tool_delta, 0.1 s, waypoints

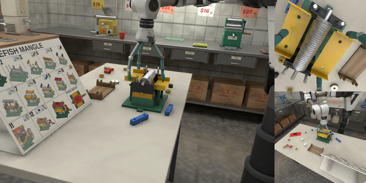R 41 289 1028, -1 100 0, -96 -1 28, 154, tips 0 -91 200, 68 36 199, -73 38 199. Base. Camera 413, 2 34 94, 100 -6 0

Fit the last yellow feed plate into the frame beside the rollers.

R500500510501499499486i488499501m513498501 B500500500
